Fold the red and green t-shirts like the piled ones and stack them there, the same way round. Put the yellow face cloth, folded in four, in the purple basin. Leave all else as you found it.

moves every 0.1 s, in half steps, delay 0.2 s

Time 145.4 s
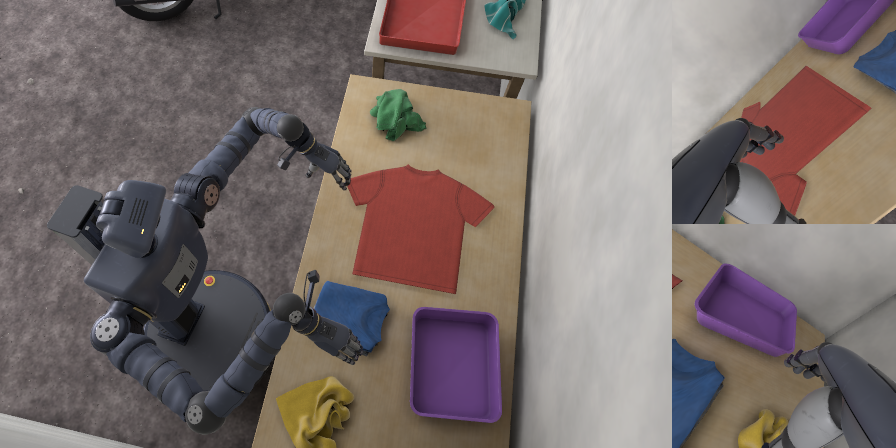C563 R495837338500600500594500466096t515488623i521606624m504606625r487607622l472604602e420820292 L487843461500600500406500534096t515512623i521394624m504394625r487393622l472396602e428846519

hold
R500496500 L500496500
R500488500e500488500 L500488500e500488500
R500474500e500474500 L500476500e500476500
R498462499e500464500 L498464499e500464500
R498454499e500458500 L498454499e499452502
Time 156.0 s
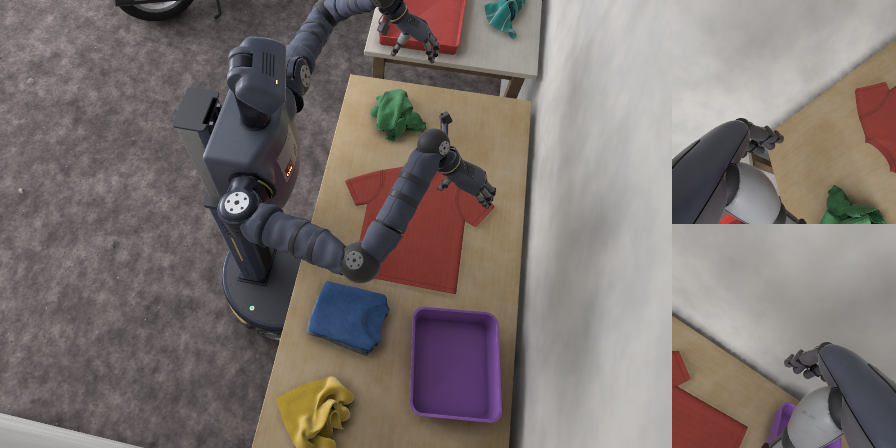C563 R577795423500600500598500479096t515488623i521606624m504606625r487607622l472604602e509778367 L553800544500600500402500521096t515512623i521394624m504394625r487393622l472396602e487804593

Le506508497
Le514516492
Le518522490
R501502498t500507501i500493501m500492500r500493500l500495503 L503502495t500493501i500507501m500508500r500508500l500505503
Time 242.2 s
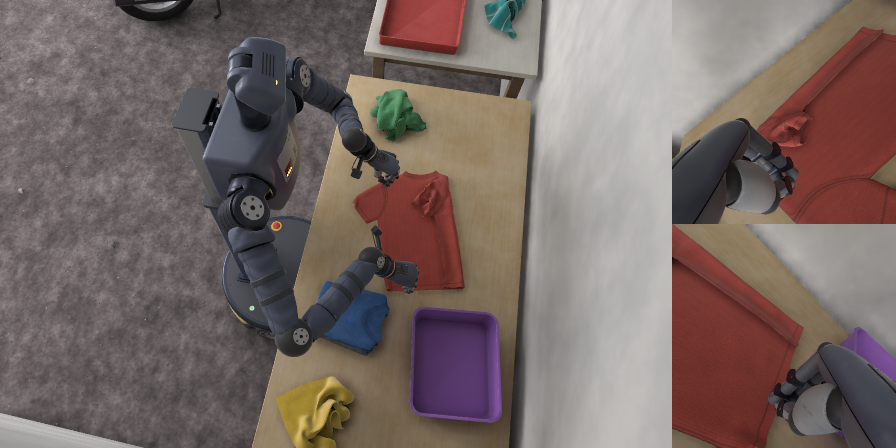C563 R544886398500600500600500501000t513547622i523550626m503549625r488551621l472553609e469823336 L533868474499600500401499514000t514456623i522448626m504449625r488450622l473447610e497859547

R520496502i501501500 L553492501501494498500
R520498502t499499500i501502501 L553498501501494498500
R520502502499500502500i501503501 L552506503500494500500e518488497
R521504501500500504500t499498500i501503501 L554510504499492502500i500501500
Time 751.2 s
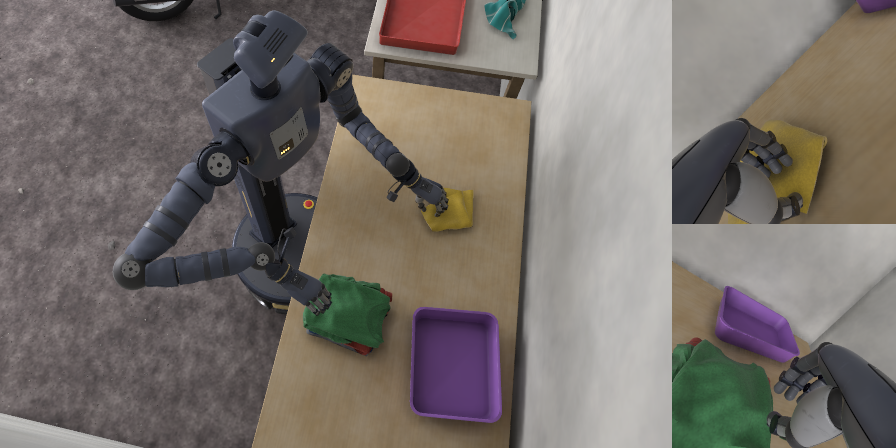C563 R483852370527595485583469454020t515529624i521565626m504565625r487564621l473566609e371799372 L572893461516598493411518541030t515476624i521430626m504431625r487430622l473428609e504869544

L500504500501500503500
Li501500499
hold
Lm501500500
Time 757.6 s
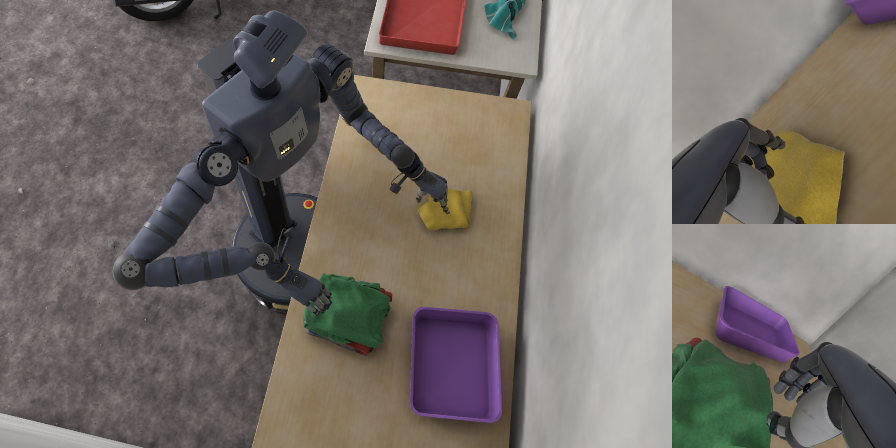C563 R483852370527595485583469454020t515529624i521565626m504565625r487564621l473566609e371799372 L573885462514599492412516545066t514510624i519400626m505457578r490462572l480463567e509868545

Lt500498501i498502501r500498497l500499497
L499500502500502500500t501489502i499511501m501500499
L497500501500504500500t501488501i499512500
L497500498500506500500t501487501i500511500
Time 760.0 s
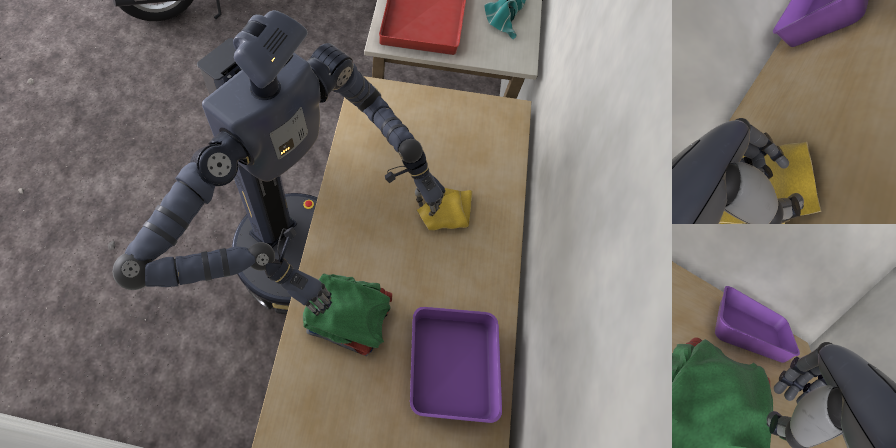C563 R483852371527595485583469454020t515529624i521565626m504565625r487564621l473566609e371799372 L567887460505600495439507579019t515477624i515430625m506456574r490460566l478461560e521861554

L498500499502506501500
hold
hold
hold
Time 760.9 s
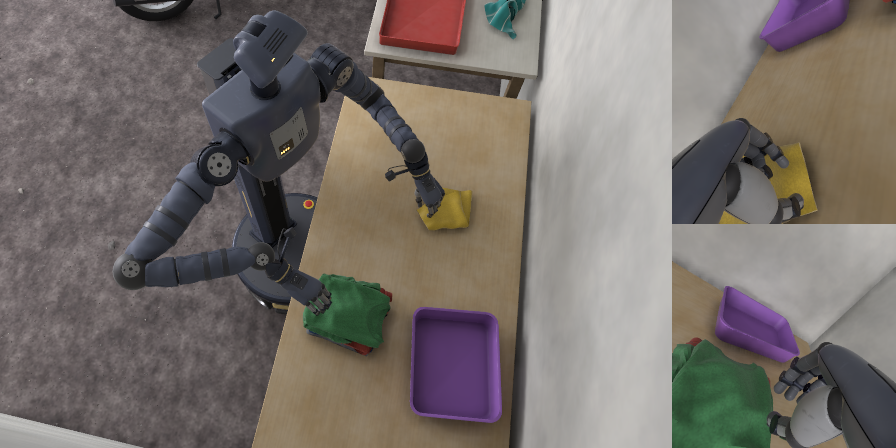C563 R483852370527595485583469454020t515529624i521565626m504565625r487564621l473566609e371799372 L566888459503600496445505583019t515477624i515430625m506456574r490460566l478461560e524859555

L500520500500508500500
L500520500500508500500
L498518499498506499500
L498512499498504499500
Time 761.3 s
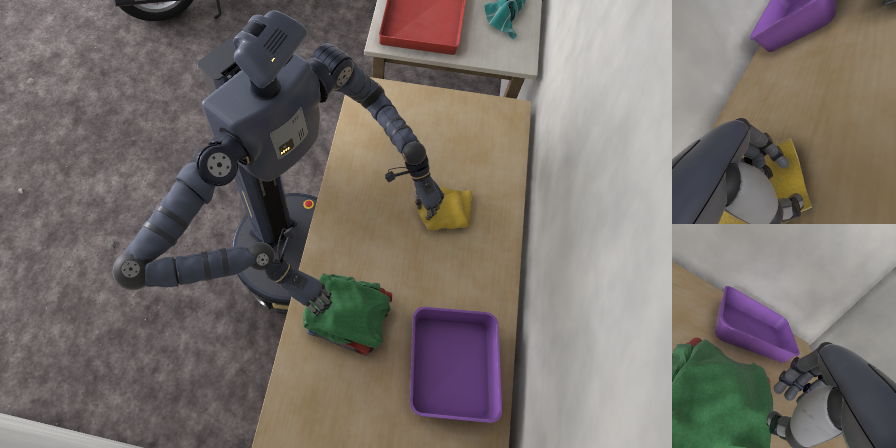C563 R483852371527595485583469454020t515529624i521565626m504565625r487564621l473566609e371799372 L566892459503600496450505586019t515477624i515430625m506456574r490460566l478461560e524859556

L500508500500504500500
L500504500
hold
hold
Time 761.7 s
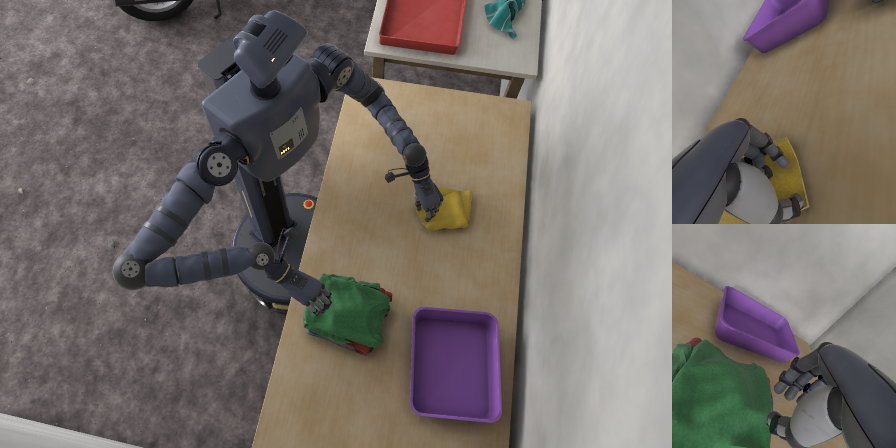C563 R483852371527595485583469454020t515529624i521565626m504565625r487564621l473566609e371799372 L566895459503600495453506588019t515477624i515430625m506456574r490460566l478461560e524858557

L500502500
L500506500
L500508500i500499500
L500510500
L500510500t500499500
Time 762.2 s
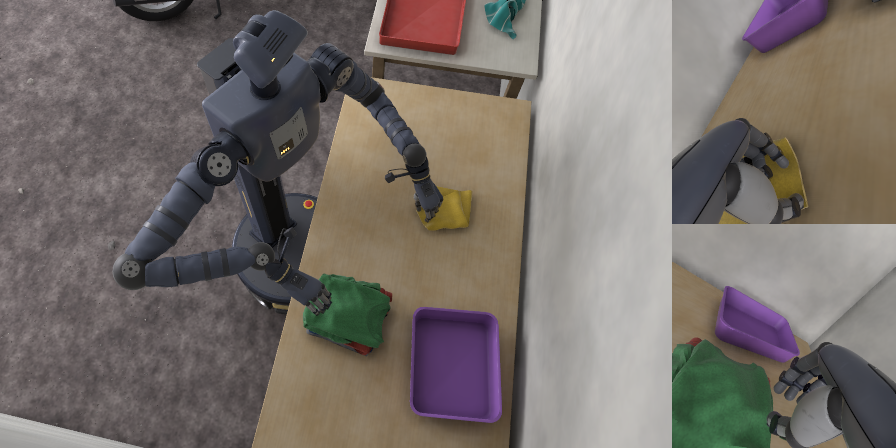C563 R483852371527595485583469454020t515529624i521565626m504565625r487564621l473566609e371799372 L566895459503600495453506588019t515477624i515430625m506456574r490460566l478461560e524858557

L500510500
Lt500497500i500502500r500500499
Lt501493499i501507499m500500497r500500498l501500498
L500512500t501489498i501510498r500500497
Lm500500497r500500497l501499497
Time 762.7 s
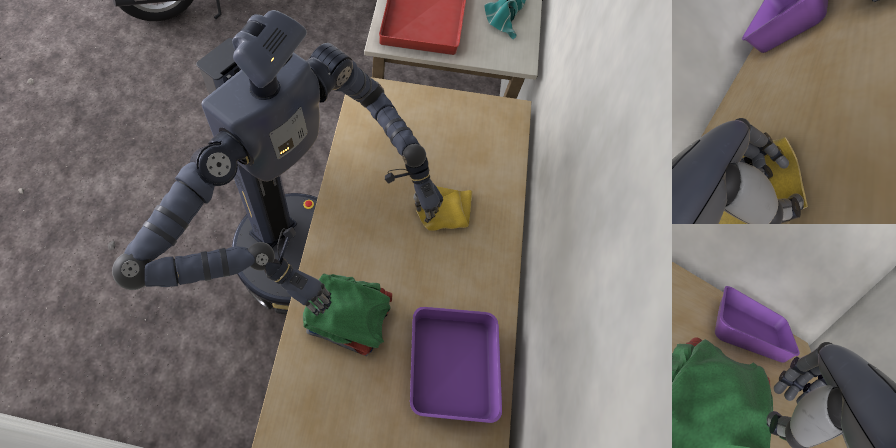C563 R482852371527595485583469454020t515529624i521565626m504565625r487564621l473566609e371799372 L566896459503600495453506588018t515477624i515431625m506456574r490460566l478461560e524859557

Lt501496500i500503500m500500497r500500497
Lt500501501i500499501m500500497r500500497l501500498
Lm500500497r500500497l500500498
Lr500499498
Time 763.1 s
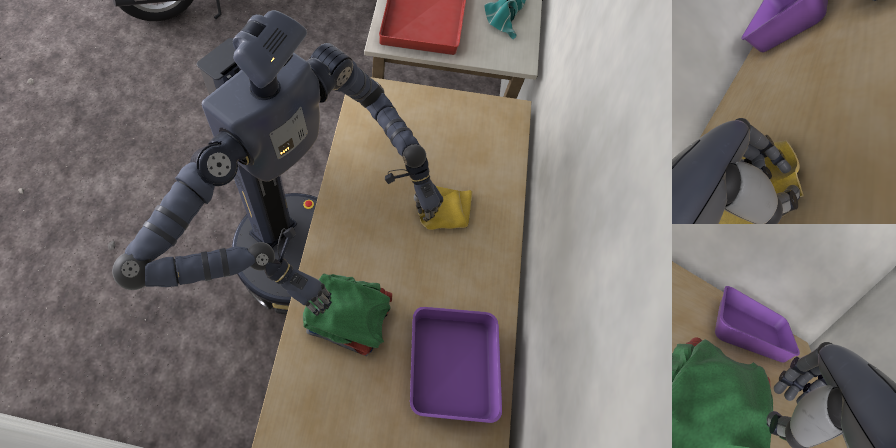C563 R483852371527595485583469454020t515529624i521565626m504565625r487564621l473566609e371799372 L566896459503600495453506588006t515468623i516438624m506456570r490460562l479460556e524859556

Li499498501m500499500r500499500
Lt500495499i500506499m500500501r500499501l500500501
Lt502483495i503517494r500499500
Lt503472489i505528487m500500498r500499498l500499499
Lt504474488i505525487m500500497l501499498
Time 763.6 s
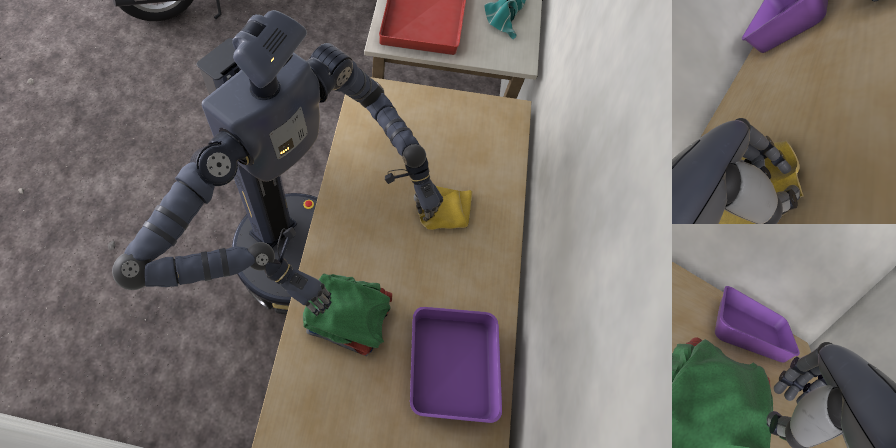C563 R483852371527595485583469454020t515529624i521565626m504565625r487564621l473566609e371799372 L566896459503600495453506588006t515468623i516438624m507456568r490459561l478460555e524859556

L499508502t503476489r500499497l501499498
L499510502t503476489i504525488m500500497l500499498
Lt504475488i505525487r500499497l500500498
Li505526487m500499498l500499498
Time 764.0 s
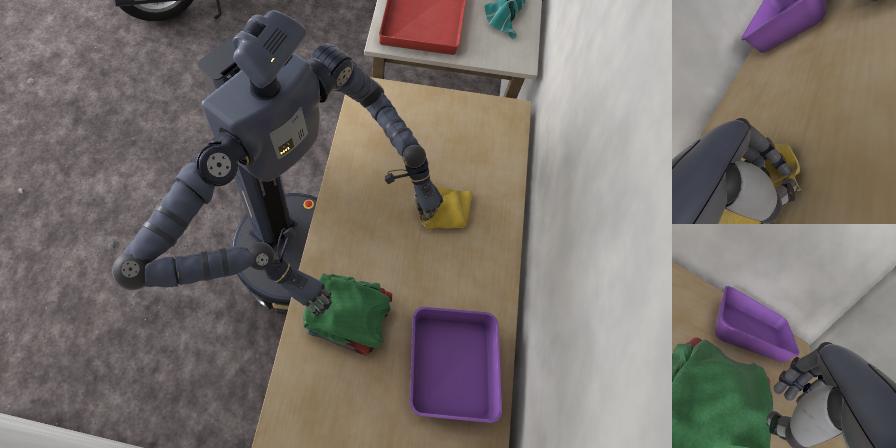C563 R483852370527595485583469454020t515529624i521565626m504565625r487564621l473566609e371799372 L566896459503600495453506588000t515461621i516444623m507456566r490458558l479459553e523859556

Lt504474488i505527486m500499498
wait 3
Lt504473487
Li506528485
hold
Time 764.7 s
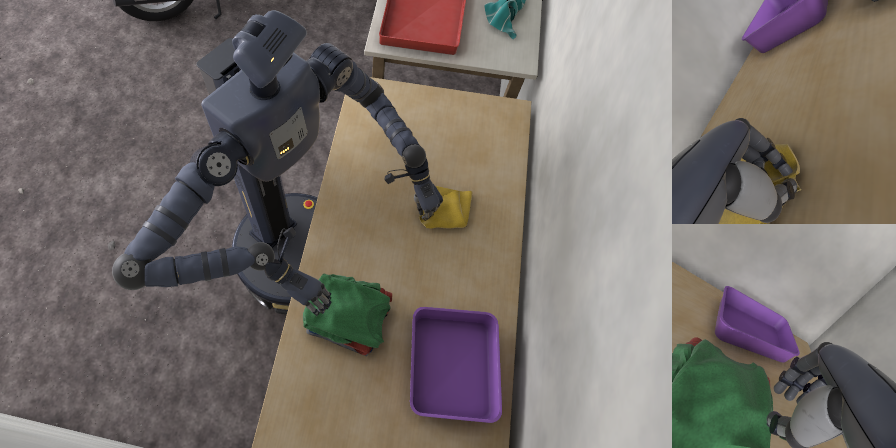C563 R482852371527595485583469454020t515529624i521565626m504565625r487564621l473566609e371799372 L566896459503600494453506588000t515461622i516444623m507455563r490457556l478458551e523859556

L501512503
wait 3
L501510503
hold
hold
L502502501
L502502504
L504498505
L506488506500502500500i506528485
L507480504
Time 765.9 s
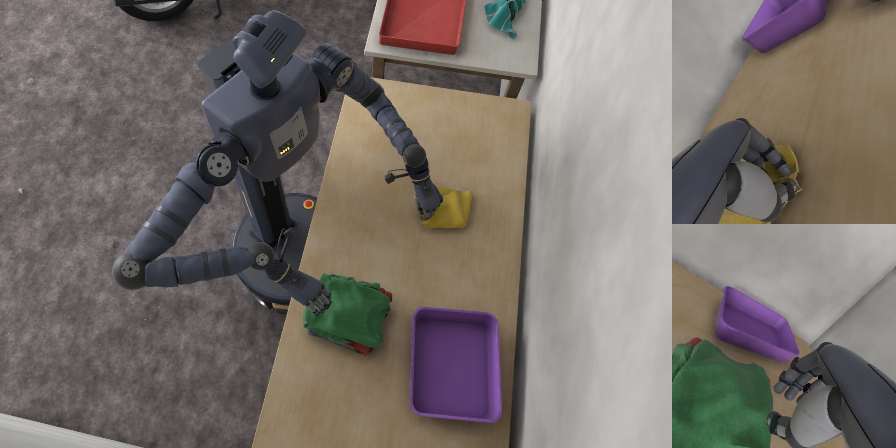C563 R483852370527595485583469454020t515529624i521565626m504565625r487564621l473566609e371799372 L566896459503600495453506588000t515461622i516444624m507455563r490457556l478458551e524859557

L509476505500502500500
L507474504i506529485
L507474504500502500500t504473487
L506478506
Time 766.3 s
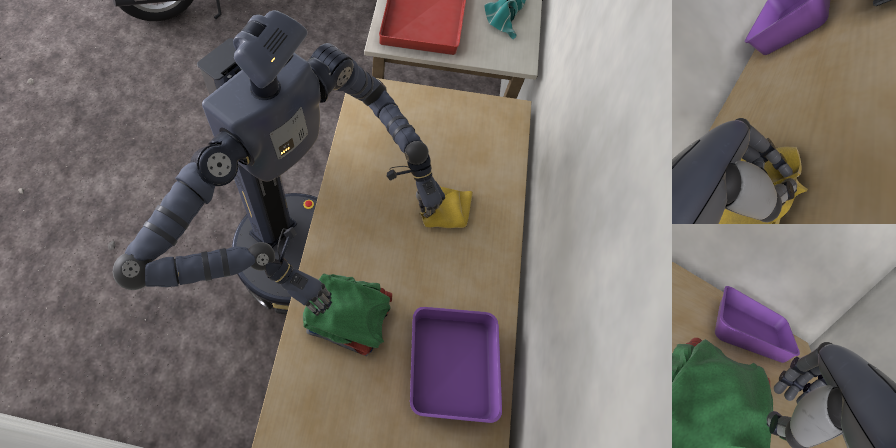C563 R483852371527595485583469454020t515529624i521565626m504565625r487564621l473566609e371799372 L567893460503600495454506589000t515460622i516444624m507455563r490457556l478458551e526857558

L504482505500502500500t504472486i506529484
L503486502t504471486
L503490502i506530484
L502494501
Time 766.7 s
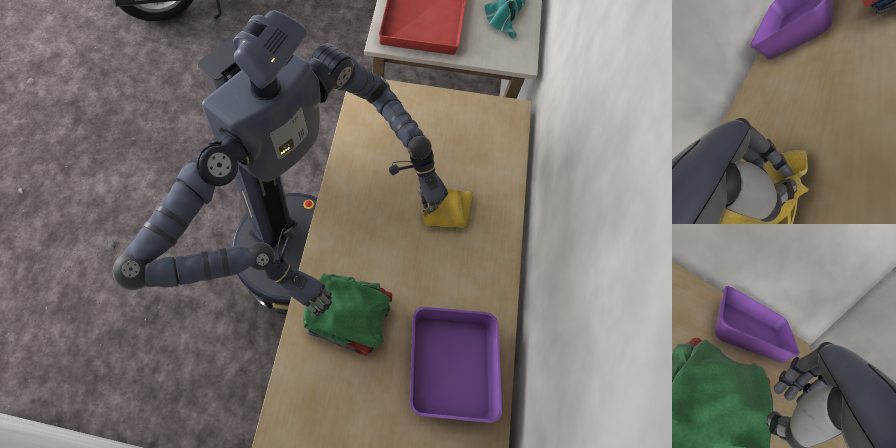C563 R483852370527595485583469454020t515529624i521565626m504565625r487564621l473566609e371799372 L568887461503600495455506589000t515461622i516444624m507455562r490457556l478458551e528855559

hold
Li506531483
hold
hold
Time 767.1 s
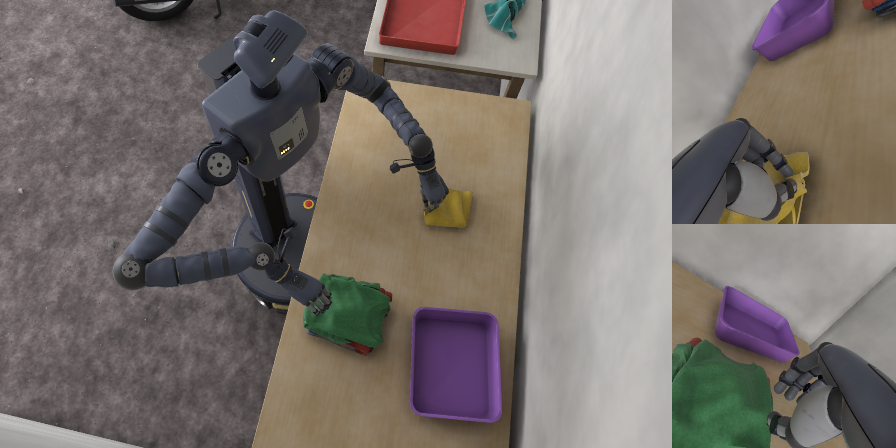C563 R483852370527595485583469454020t515529624i521565626m504565625r487564621l473566609e371799372 L569886461503600495455506589000t515460623i516444625m507455562r490457556l478458551e529855559

Lt504470485
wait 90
L502498501500502500500
L505494503
L507490504498502499500
L509490505498504499500
L510488506500506500500
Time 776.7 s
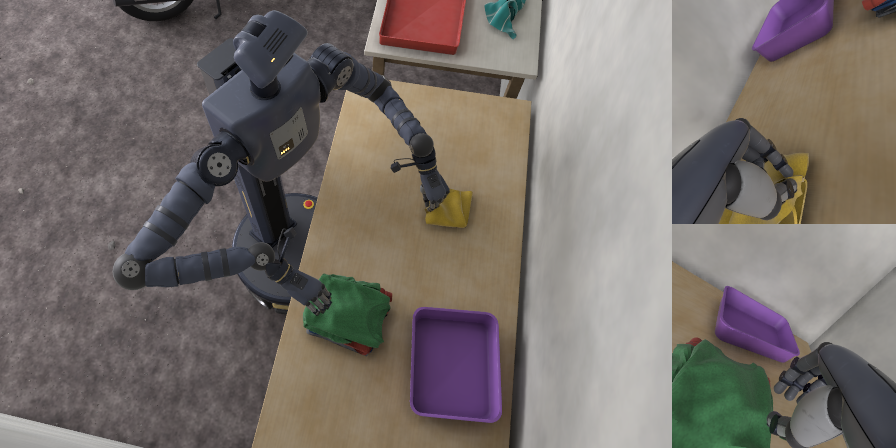C563 R483852370527595485583469454020t515529624i521565626m504565625r487564621l473566609e371799372 L570885462503600495456506590000t515460623i516444625m507455562r490457556l478458551e530854559

L512484507500506500500
L514484508498504499500
L512484507497504501500
L512484507497506501500
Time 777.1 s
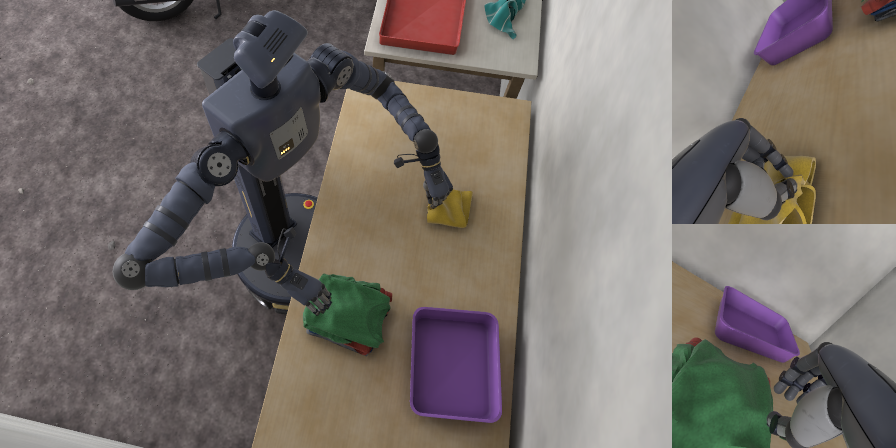C563 R483852370527595485583469454020t515529624i521565626m504565625r487564621l473566609e371799372 L572882463503600494460507591000t515460623i516444625m507455562r490457556l478458551e532852560

L513484505498506499500
L513488505498506499500
L510488506
L509490505500502500500
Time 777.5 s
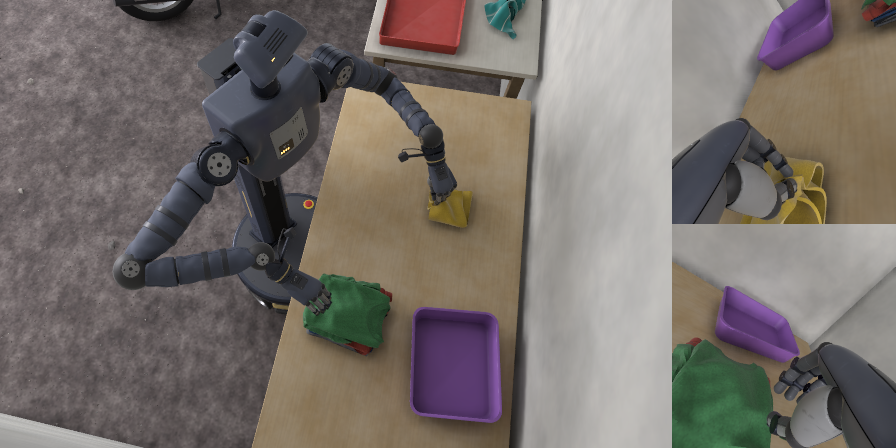C563 R483852371527595485583469454020t515529624i521565626m504565625r487564621l473566609e371799372 L575879464503600492463508593000t515460623i516444625m507455562r490457556l478458551e534849562

L505494503500502500500
hold
hold
hold
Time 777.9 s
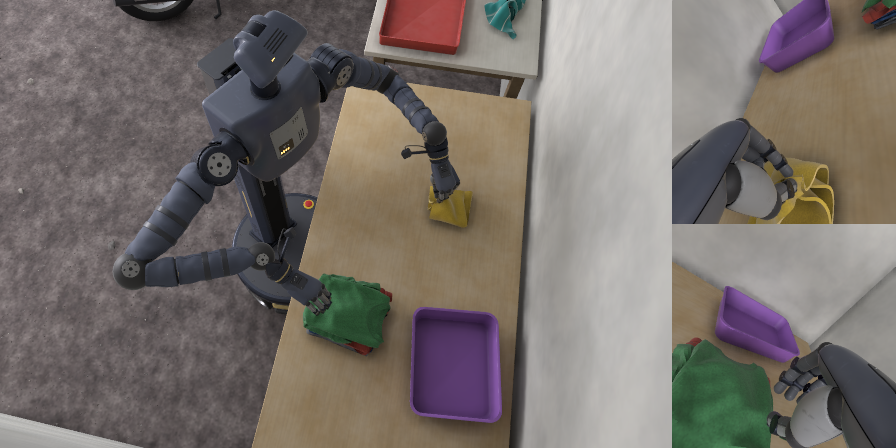C563 R483852370527595485583469454020t515529624i521565626m504565625r487564621l473566609e371799372 L576877465503600492465509593000t515460623i516444625m507455562r490457556l478458551e536847563

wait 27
L497500498
L492504498500498500500
L487508495500494500500
L484512491502492501500
L481514489502492501500
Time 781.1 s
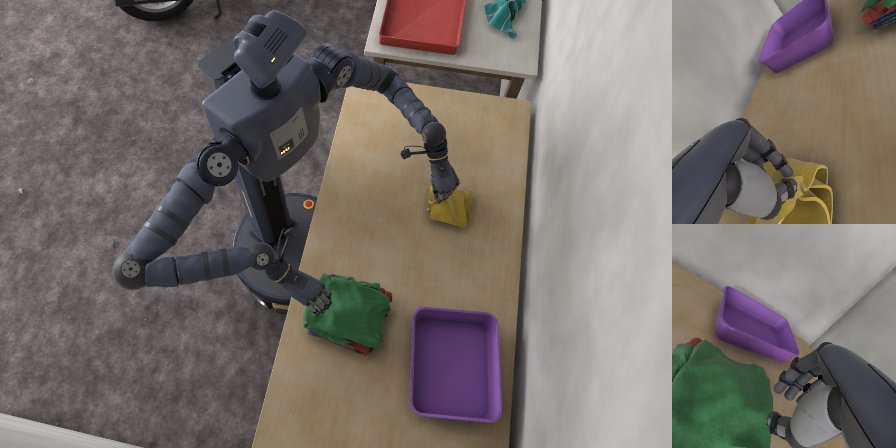C563 R483852370527595485583469454020t515529624i521565626m504565625r487564621l473566609e371799372 L576878465503600492465509593000t515460623i516444625m507455562r490457556l478458551e536848563

L479516488501492498500
L478520490503494499500
L480520491502494501500
L482522492502494501500
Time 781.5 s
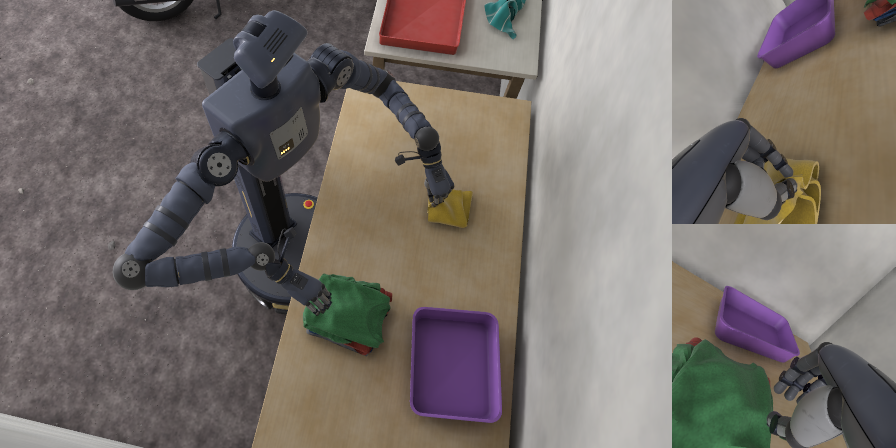C563 R483852370527595485583469454020t515529624i521565626m504565625r487564621l473566609e371799372 L572881463504600493459508591000t515460623i516444625m507455562r490457556l478458551e532851561

L483522493502496501500
L485522494502496501500
L487524495500496500500
L489524496500496500500
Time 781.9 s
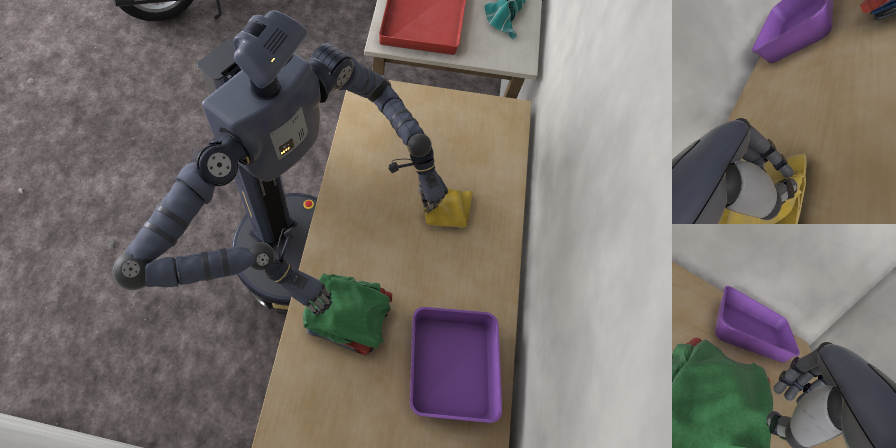C563 R483852370527595485583469454020t515529624i521565626m504565625r487564621l473566609e371799372 L568885461503600494456506589000t515460623i516444625m507455562r490457556l478458551e529855559

L489522496502498501500
L492516498
L496512500
hold
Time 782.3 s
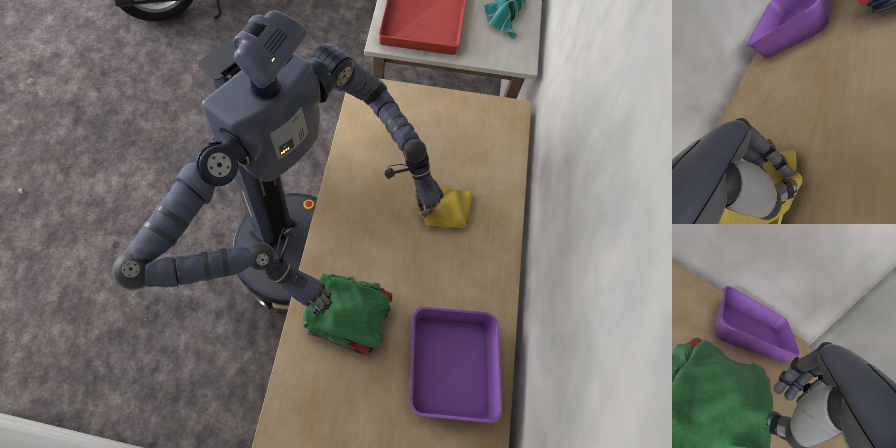C563 R483852371527595485583469454020t515529624i521565626m504565625r487564621l473566609e371799372 L565891460503600495453505588000t515460623i516444625m507455562r490457556l478458551e526857558

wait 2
Lt504474487i505528485m500500501
Lt502489495i502513494m500500504r500501502l500501501
Lt500507501i499496500m500501509r500502507l501501504
Lt500513502i498489501m500501507r500502506l501502505
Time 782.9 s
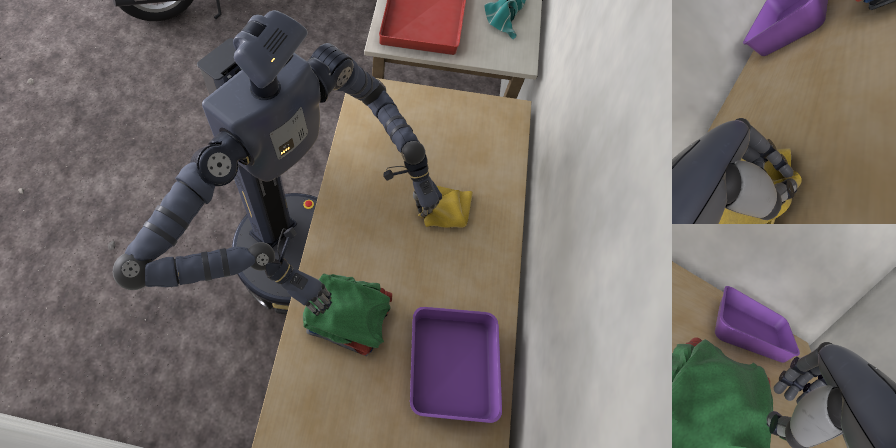C563 R483852370527595485583469454020t515529624i521565626m504565625r487564621l473566609e371799372 L564892460503600495453505588000t515460623i517444625m507455562r490457556l478458551e525857558

Lt500515502i498487501l500501504
Lt500510501i499491501m499500502r500500502
Lt500503500i500497500m499500502r500500502l500500502
hold
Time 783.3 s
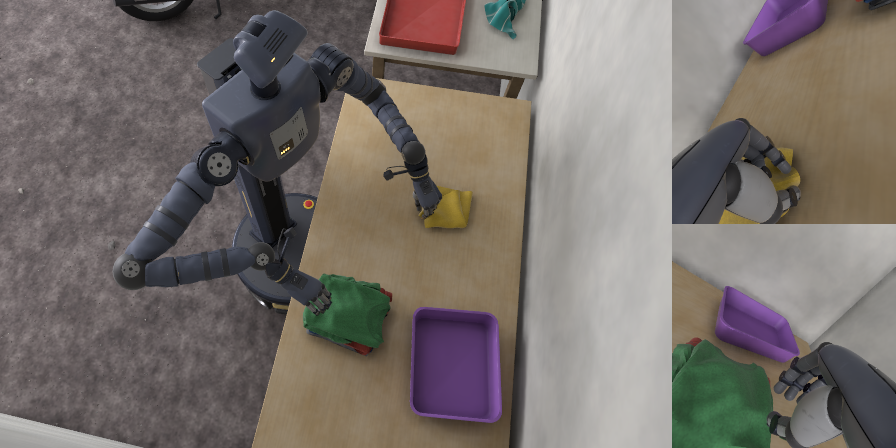C563 R483852370527595485583469454020t515529624i521565626m504565625r487564621l473566609e371799372 L564892460503600495453505588007t515468624i515438625m507456570r490459562l479460555e525857558

Lt500499500i500501500m500500502r500500502l500500502
Lm500500502r500500502
hold
Ll501501501
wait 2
L500498500500496500500
L500496500500492500500
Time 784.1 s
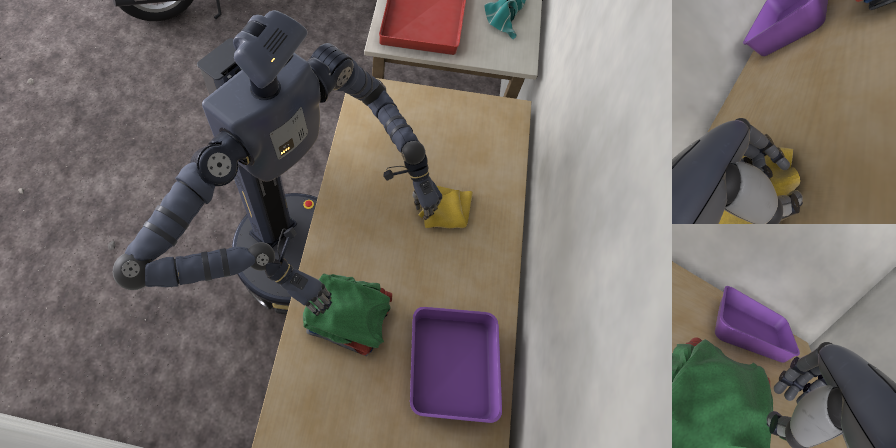C563 R483852370527595485583469454020t515529624i521565626m504565625r487564621l473566609e371799372 L564892460503600495453505588014t515474624i515432626m506456574r490460566l479461559e525857558

L499492502500490500500
L500490504500486500500
L500488504500482500500
L498486503500480500500
